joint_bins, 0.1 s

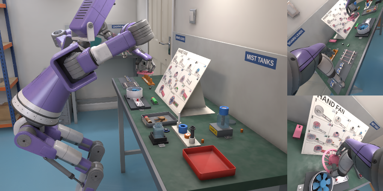R joints 152 12 -96 116 85 -103 129, 446 15 152, 0 0 -100, 86 -51 0, 21, tips 16 21 107, 17 71 108, 6 45 62, -10 43 56. L joints 105 117 -52 120 125 -69 -29, 339 402 186, 0 0 -100, -82 57 0, 96, tips 15 12 123, 21 -106 124, 4 -106 125, -13 -107 122. Torso joints 286. Base. Camera 111 -1372 480, 22 93 -31, 97 -23 -1

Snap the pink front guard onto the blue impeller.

128 128 128 128 128 128 128 16 128 128 128 128 128 128 128 128 128 128 128 128 128 128 129 128 128 128 129 255 128 128 128 128 128 128 128 128 128 128 128 128 128 126 131 128
